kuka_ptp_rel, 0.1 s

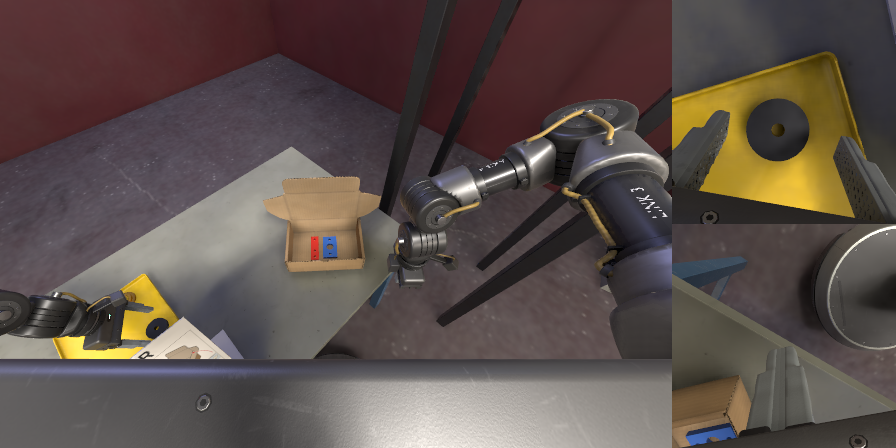R joints 85 21 -119 123 -67 -20 99, 371 -167 141, 1 -1 -100, -100 -1 -1, 0. L joints 62 85 -121 102 -23 5 -152, 268 512 57, 11 -33 -94, -95 -31 0, 80. Torso joints 881. Base. Head 0 56. Camera 120 0 765, 56 0 -83, 0 -100 0

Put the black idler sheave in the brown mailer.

R: PTP_REL {A1 0.00, A2 0.01, A3 -0.02, A4 0.15, A5 -0.03, A6 -0.10, A7 0.13}
R: GRIP(0.4)
L: PTP_REL {A1 -1.19, A2 -1.11, A3 -0.31, A4 -1.06, A5 1.58, A6 0.07, A7 0.17}
